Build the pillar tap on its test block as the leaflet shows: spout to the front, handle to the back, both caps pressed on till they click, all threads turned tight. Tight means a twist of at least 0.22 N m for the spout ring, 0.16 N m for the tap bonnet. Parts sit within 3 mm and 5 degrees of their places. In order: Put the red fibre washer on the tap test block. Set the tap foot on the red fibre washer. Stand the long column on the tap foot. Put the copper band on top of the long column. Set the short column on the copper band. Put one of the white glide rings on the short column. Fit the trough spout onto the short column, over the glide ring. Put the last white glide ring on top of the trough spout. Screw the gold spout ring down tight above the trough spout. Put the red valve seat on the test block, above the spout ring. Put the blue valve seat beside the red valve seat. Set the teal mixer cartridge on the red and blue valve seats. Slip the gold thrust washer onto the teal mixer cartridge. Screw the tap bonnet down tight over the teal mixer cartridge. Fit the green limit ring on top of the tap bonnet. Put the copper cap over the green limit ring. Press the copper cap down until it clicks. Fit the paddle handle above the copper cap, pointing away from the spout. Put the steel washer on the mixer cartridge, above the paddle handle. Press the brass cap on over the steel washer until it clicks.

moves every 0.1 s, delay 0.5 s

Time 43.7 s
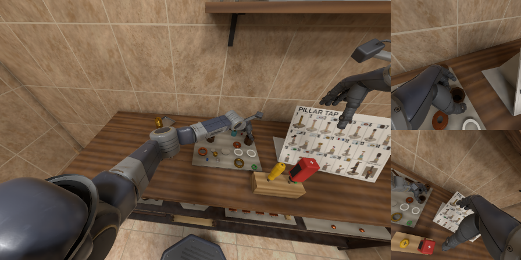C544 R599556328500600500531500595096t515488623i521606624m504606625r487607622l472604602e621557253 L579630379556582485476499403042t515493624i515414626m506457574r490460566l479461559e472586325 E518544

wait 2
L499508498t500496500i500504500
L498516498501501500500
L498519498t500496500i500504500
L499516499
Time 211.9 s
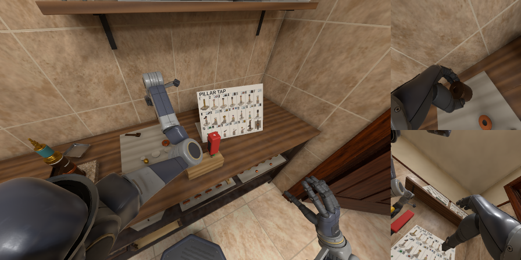C544 R582609293455493589494401489096t515488623i521606624m504606625r487607622l472604602e540635224 L450602398500600501547500412041t516482624i525426626m506425625r490458556l478458551e491590315 E518544

L497464476499492501500
L496464476500492501500e507477502
L496464476500492500500e512469499
L497466477500493500500e514467496
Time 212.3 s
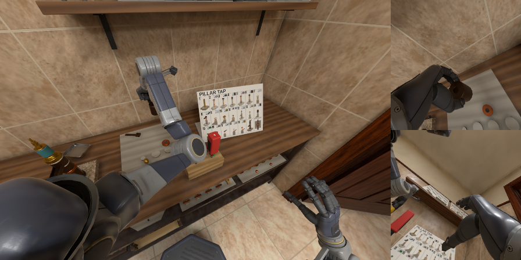C544 R582609293455493589494401489096t515488623i521606624m504606625r487607622l472604602e540635224 L448586387500600500558500418041t516482624i525426626m506426625r490458556l478458551e494585316 E518544

L497473482500494500500e513472494
L498482488500496500500e509479495
L499491494e506489496
hold
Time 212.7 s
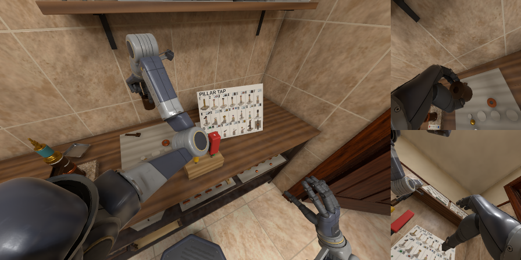C544 R582609293455493589494401489096t515488623i521606624m504606625r487607622l472604602e540635224 L447571377500600500568500426041t516482624i525426626m506426625r490458556l478458551e496576317 E518544

hold
hold
hold
hold
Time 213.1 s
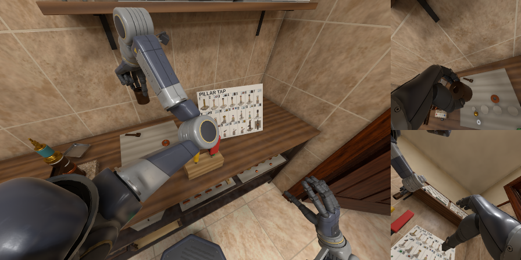C544 R582609293455493589494401489096t515488623i521606624m504606625r487607622l472604602e540635225 L446559370500600501574500433041t516482624i525426626m506426625r490458556l478458551e501564315 E518544

L499498498
hold
Lt503478495i497512497r500499500
L499499499
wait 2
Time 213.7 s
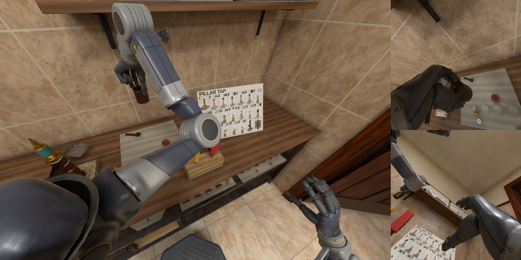C544 R582608293455493589494401489096t515488623i521606624m504606625r487607622l472604602e540635225 L446559369500600500574500433041t516482624i525426626m506426625r490458556l478458551e502563314 E518544

B498503506
Lt500478495m501510497 B495508519
B491514535
B487519549
B484523559
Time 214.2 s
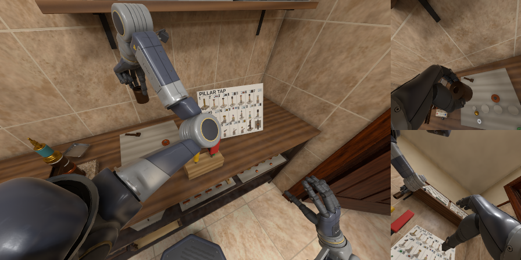C544 R582608293455493589494401489096t515488623i521606624m504606625r487607622l472604602e540635225 L446559369500600500574500433041t517482625i523426625m506426625r490457556l478458551e502563315 E518544

B483526565
B482527568
B482526566
B484523560
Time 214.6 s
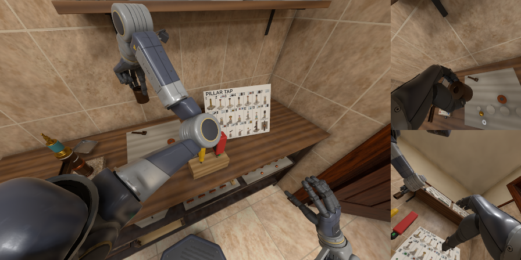C544 R581609293455493589495401489096t515488623i521606624m504606625r487607622l472604602e538635224 L445558369499600500574501433041t517482625i523426625m506426625r490457556l478458551e500563314 E518544

Lt499478495i499512498m500510497 B486520551
B490515540
B494509525
B498504509
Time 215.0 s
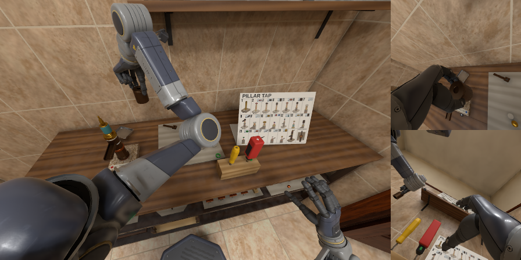C544 R582608293455493589494401489096t515488623i521606624m504606625r487607622l472604602e540635224 L445559369500600500574500433041t517482625i523426625m507426625r490457556l478458551e502563314 E518544

hold
hold
hold
hold
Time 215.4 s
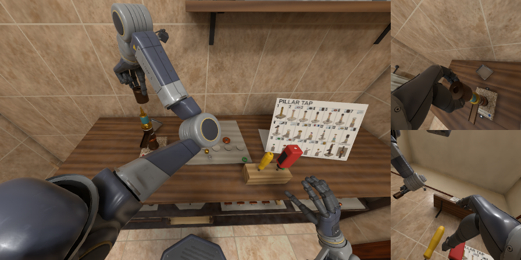C544 R582608293455493589494401489096t515488623i521606624m504606625r487607622l472604602e540635225 L446559369500600500574500433041t515482624i524426625m507426625r490457556l478458551e501563314 E518544

Lt502478495
hold
hold
L500500499
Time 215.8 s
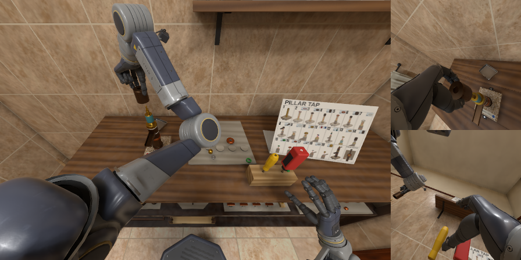C544 R582609293455493589495401489096t515488623i521606624m504606625r487607622l472604602e540635224 L446559369500600500574500433041t514482624i524426626m507425625r490457556l478458551e502563314 E518544

L500506499
L500514499
L501522499
L501527499
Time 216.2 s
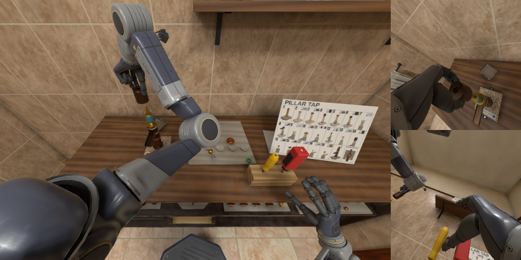C544 R582608293455493589494401489096t515488623i521606624m504606625r487607622l472604602e540635225 L446559369500600500574500433041t515482624i524426626m507425625r490457556l478458551e502563315 E518544

L501524499
L501516499
L500508499
Lt503478495
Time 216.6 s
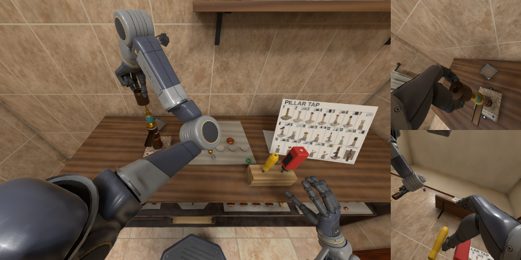C544 R582608293455493589494401489096t515488623i521606624m504606625r487607622l472604602e540635225 L446562369500600500574500433041t515482624i524426626m507425625r490457556l478458551e502566314 E518544

hold
hold
L501500498
L501503498
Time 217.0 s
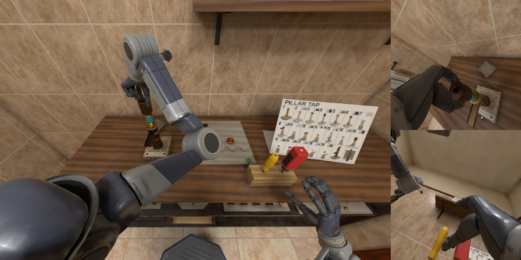C544 R582608293455493589494401489096t515488623i521606624m504606625r487607622l472604602e540635225 L446573369500600500574500433041t515482624i524426626m507425625r490457556l478458551e504574311 E518544

L501505498
L500507498
L499508498
L499509499e502506496
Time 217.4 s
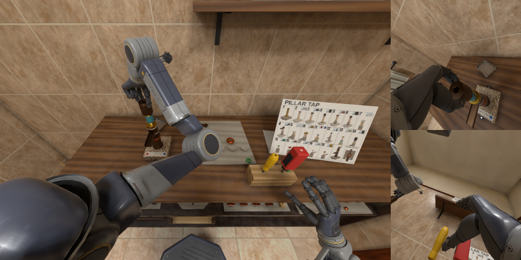C544 R582608293455493589494401489096t515488623i521606624m504606625r487607622l472604602e540635225 L446573370500600500574500433041t516482624i524426626m507426625r490457556l478458551e504575311 E518544

L499515499e502508495
L499520499
L499518499
L500512499
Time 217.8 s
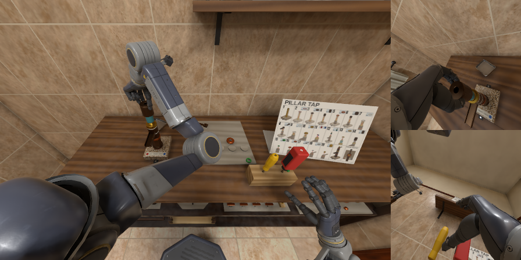C544 R582608293455493589494401489096t515488623i521606624m504606625r487607622l472604602e540635225 L447576369500600500574500433041t516482624i524426626m507426625r490457556l478458551e504577310 E518544

L500505499
L499500498
hold
hold
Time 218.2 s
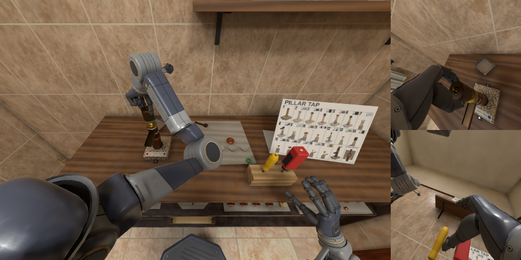C544 R582608293455493589494401489096t515488623i521606624m504606625r487607622l472604602e540635225 L446583369500600500574500433041t516482624i524426626m507426625r490457556l478458551e505582308 E518544

L500499499499523500500
L500499499499547500500
L500499499500554499500
L500499499501555499500e484477523
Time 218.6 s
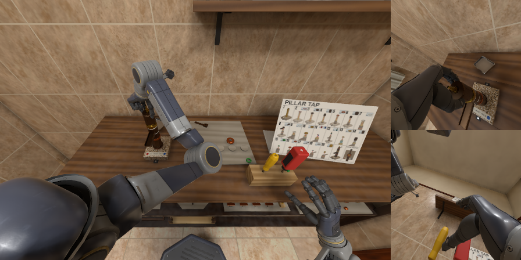C544 R582608293455493589494401489096t515488623i521606624m504606625r487607622l472604602e540635225 L446587369500600500574500433041t516482624i524426626m507425625r490457556l478458551e505584307 E518544

L500499498501555500500e483463524
L500499499500551500500e485452521
L500499499501532500500t500478495e490465512
L500498498501511500500
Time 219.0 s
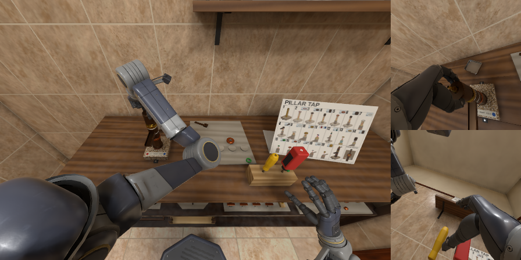C544 R582608293455493589494401489096t515488623i521606624m504606625r487607622l472604602e540635225 L446587369500600499537499407041t516482624i524425626m507425625r490457556l478458551e504582309 E518544

hold
hold
L500500500t500483497i499509498m500508498e502496499
L501500501500499500500t500494499i500503499m500503499e505492497
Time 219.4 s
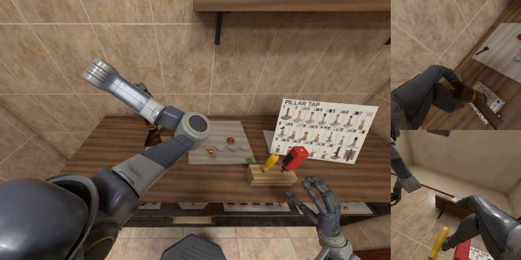C544 R582608293455493589494401489096t515488623i521606624m504606625r487607622l472604602e540634225 L447587369501600500463500407041t516482624i524426626m507426625r490457556l478458551e497566318 E518544

L501499502498492501500t500501500i500499500m500499500e509490494
L500500504496485501500t500501500i500497500m500497500
L496500511496482501500t501501500i500496500m500496500
L491501518496482501500t501501500i500495500m500495500
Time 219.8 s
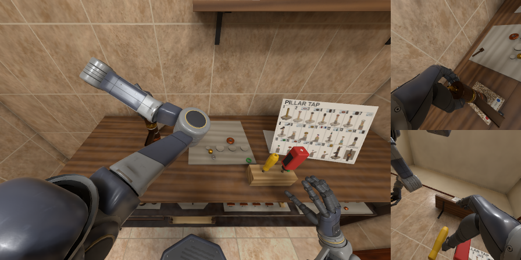C544 R582608293455493589494401489096t515488623i521606624m504606625r487607622l472604602e540634225 L446587369500600500459500409041t516482624i524426626m507426625r490457556l478458551e496563319 E518544

L487501520496482501500t500499500i500494500m500494500r500502503l501502502
L487501519496483502500t499493500m500496500r500501503l500501503
L495501519498489501500t502488500r500502506l500502506e496499503
L505500518t505487500r500501505
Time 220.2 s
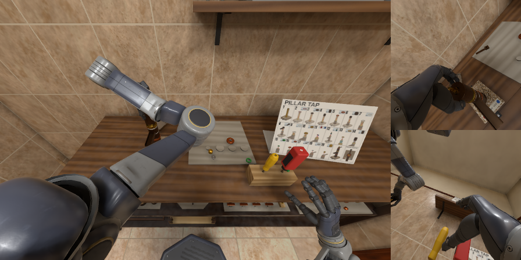C544 R582608293455493589494401489096t515488623i521606624m504606625r487607622l472604602e540635225 L446587371500600496473496404049t515488625i524424625m506424625r490457556l478458551e499561318 E518544

L513499514t508487500r500500504l500500503
L518499508t510491500r500500502l501500502
L522500500t512495501r500500502
L520500492t510502501
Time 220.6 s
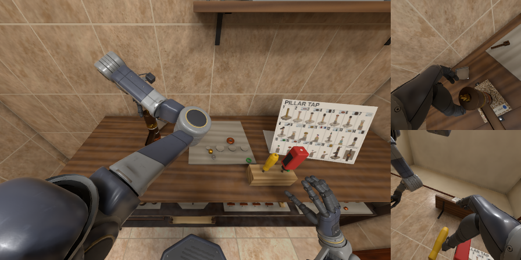C544 R582608293455493589494401489096t515488623i521606624m504606625r487607622l472604602e541635225 L441588379500599489498489401064t510497624i524418625m507418625r490458559l478460554e497562319 E518544

L514500484t507507501r500500502l500500501
L507501481t504509501
L498501481t500511501
L491501482t496512501
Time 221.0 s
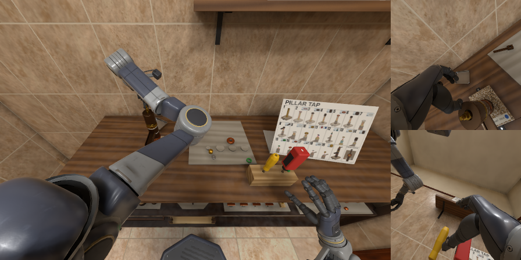C544 R582608293455493589494401489096t515488623i521606624m504606625r487607622l472604602e541635224 L446587384500599490498490401046t512479623i524417625m507418625r490459564l478461558e497561319 E518544

L486500486t494511501e499498501
L482500491t493509500e493496506
L479500498t491504500e491497508
L480500504t490499500
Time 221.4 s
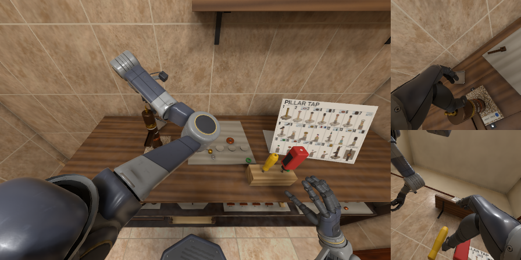C544 R582608293455493589494401489096t515488623i521606624m504606625r487607622l472604602e540635225 L451588379500599490499490401048t524481624i524417625m507418625r490459566l478461559e502563314 E518544

L484500511t489493500
L490500516t489488500
L498499518t494485500
L505500517t500485500
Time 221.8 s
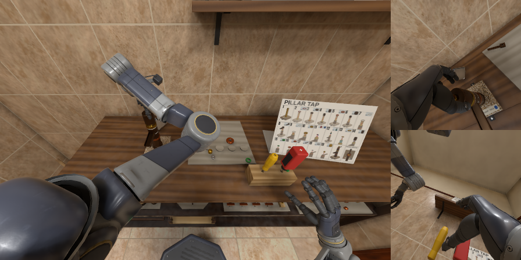C544 R582608293455493589495401489096t515488623i521606624m504606625r487607622l472604602e540634225 L447588374500599490499490401064t525497624i524417625m507418625r490459566l478461560e502563315 E518544

L512500513t505488500
L517500508t508492500
L520500500t510496501
L519500492t510502501
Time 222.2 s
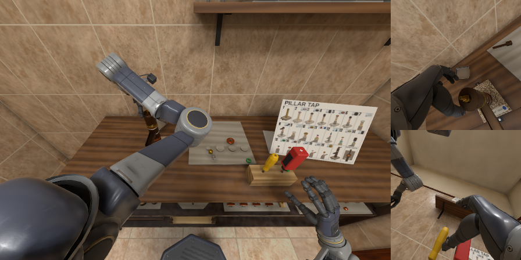C544 R582609293455493589494401489096t515488623i521606624m504606625r487607622l472604602e541635225 L442589379500599490499490401064t508497623i524417625m507418625r490459566l478461560e497563319 E518544

L514500485t511507502e514502489
L508501480t509513502
L499501479t504516502
L491501481t499517501
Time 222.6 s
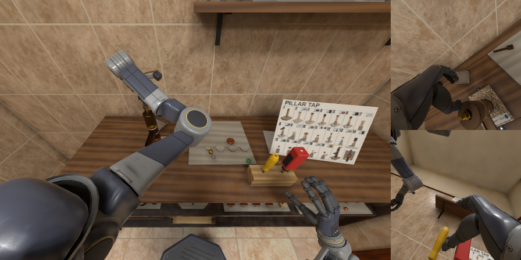C544 R582609293455493589494401489096t515488623i521606624m504606625r487607622l472604602e541635224 L446589384500599490499490401047t507480622i524417625m507418625r490459566l478461560e497563319 E518544

L485501486t495514500
L481501492t493510500
L480501499t492504500
L481500504t491498500
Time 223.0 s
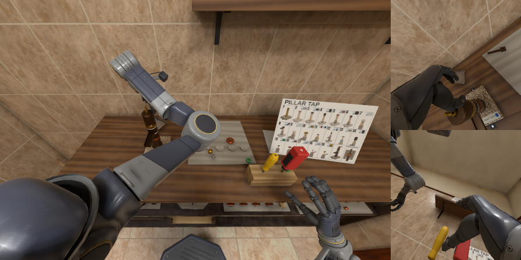C544 R582608293455493589494401489096t515488623i521606624m504606625r487607622l472604602e539635224 L451588378500599490499490401046t522479624i524417625m507418625r490459566l478461560e502563314 E518544

L485500510t491493500
L490500515t491489500
L497500519t496487500e492495506
L503500521t501486500
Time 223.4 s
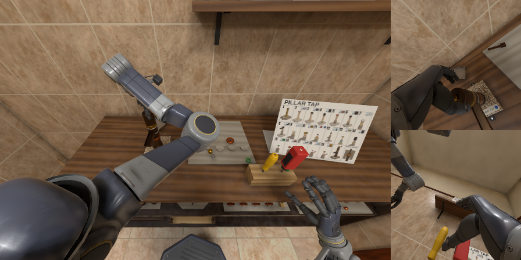C544 R582608293455493589495401489096t515488623i521606624m504606625r487607622l472604602e540635225 L446588374500599490499490401066t523499624i524417625m507418625r490459566l478461560e502564315 E518544

L512499518t505487501
L518499512t507491501
L522499501t507496501
L523500491t507499500
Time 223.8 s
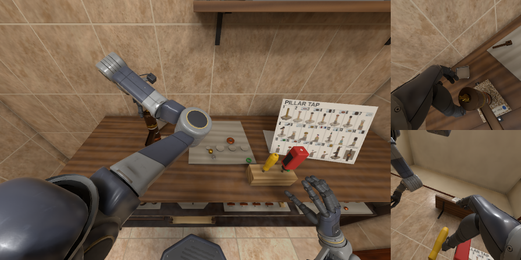C544 R582608293455493589494401489096t515488623i521606624m504606625r487607622l472604602e541635225 L441588379500599490499490401065t509498623i524417625m507418625r490459566l478461560e497563319 E518544

L517500483t505502500
L509500478t504505500e514502488
L500500476t502508501e510500491
L491500477t499509501
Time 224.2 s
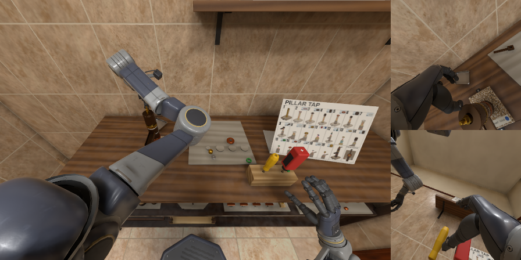C544 R582608293455493589494401489096t515488623i521606624m504606625r487607622l472604602e540635224 L447588385500599489499489401050t511483624i524417625m507418625r490459566l478461560e496562319 E518544

L483500483t497509500
L478500490t495507500
L475500499t494504499
L476499506t493500500
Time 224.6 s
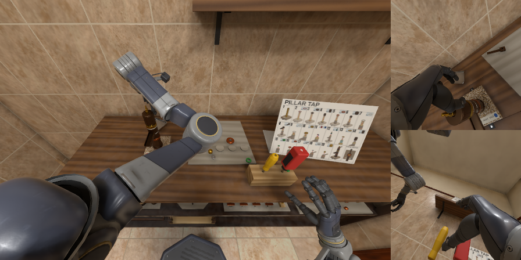C544 R582608293455493589494401489096t515488623i521606624m504606625r487607622l472604602e540635225 L453588378500599490499490401049t519481624i524417625m507418625r490459566l478461560e503564313 E518544

L482499514t495497500
L488500520t497495500
L497500522t499494500e492495506
L506500521t501494500
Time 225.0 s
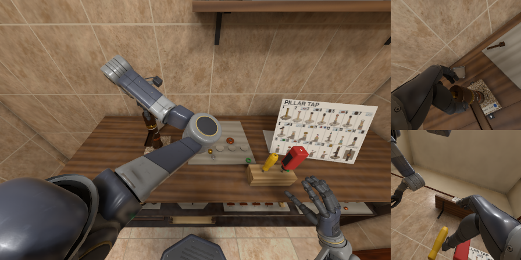C544 R582608293455493589495401489096t515488623i521606624m504606625r487607622l472604602e540635225 L446589372500599490499490401060t519493624i524417625m507418625r490459566l478461560e503564314 E518544

L515499516t502496500
L521499510t503497500
L525499500t505499500
L524499490t505502501
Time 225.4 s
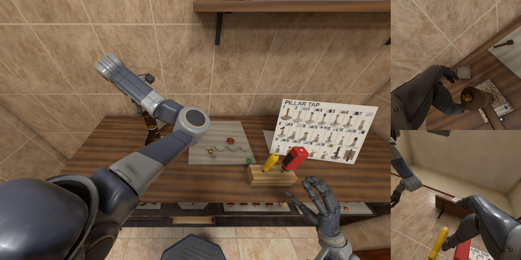C544 R582608293455493589494401489096t515488623i521606624m504606625r487607622l472604602e540635225 L440589379500599489499489401059t512492624i524417625m507418625r490459566l478461560e496563320 E518544

L519500482t506505501
L510500476500498500500t505507501
L497499474501492501500t502509500e514504487
L487499476503486501500t499507500
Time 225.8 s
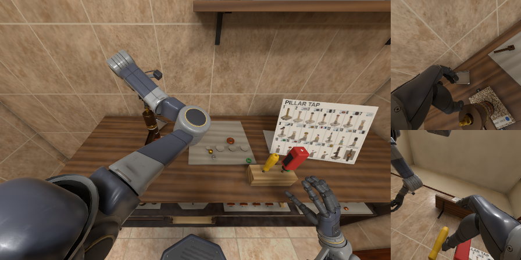C544 R582608293455493589494401489096t515488623i521606624m504606625r487607622l472604602e540635224 L447589386500599489499489401052t511485624i524417625m507418625r490459566l478461560e496562319 E518544

L482499479503484501500t497505500
L483499484503483501500t496503500e503515495
L490499489503483501500t496501500e503516494
L497498493503484501500t498498500
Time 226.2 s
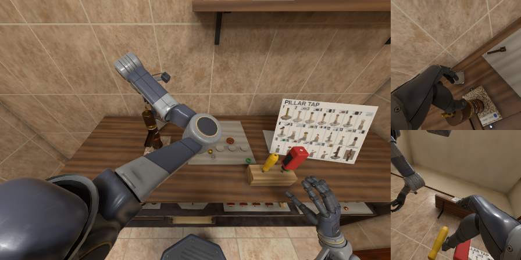C544 R582608293455493589494401489096t515488623i521606624m504606625r487607622l472604602e540635225 L453589378500599490502490401053t519486625i524417625m507418625r490459566l478461560e503564313 E518544

L500498496503484501500t499497500
L500499498503484501500
L500500498502490500500
L500500499501497500500
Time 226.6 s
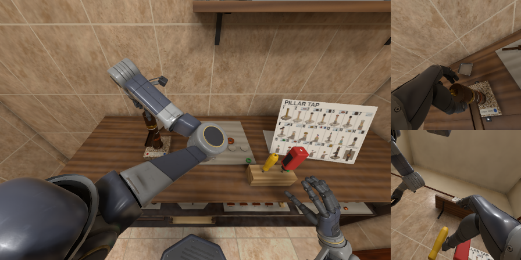C544 R582609293455493589494401489096t515488623i521606624m504606625r487607622l472604602e540635225 L446588371500600495527495404059t517492625i524417625m507418625r490459566l478461560e507569310 E518544

hold
hold
L499499499t500496500i500504500m500504500
Li500505500m500505500
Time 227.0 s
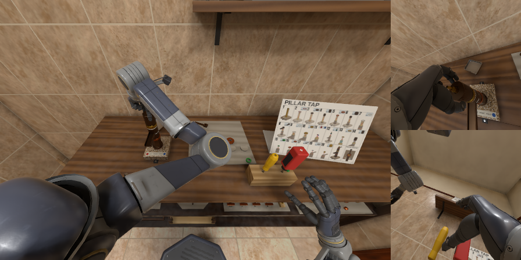C544 R582609293455493589494401489096t515488623i521606624m504606625r487607622l472604602e540635225 L446588370500600500549500413057t515489625i524417625m507418625r490459566l478461560e509574306 E518544

Lt500496500i500505500m500505500
Lt500496500i500505500m500505500
Lt500496500i500505500m500505500
Lt500501500i500505500m500505500
Lt500497500i499501500m500502500
